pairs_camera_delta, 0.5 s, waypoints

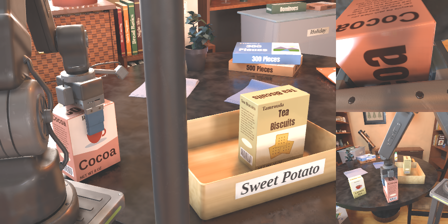R -182 23 834, 4 92 39, 71 25 -66, 68. Camera 1224, -5 -92 -40

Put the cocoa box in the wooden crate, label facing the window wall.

position x=+25 y=-85 z=-42 rotation rx=-0.8 ry=-17.0 rz=-7.3 grip=-6
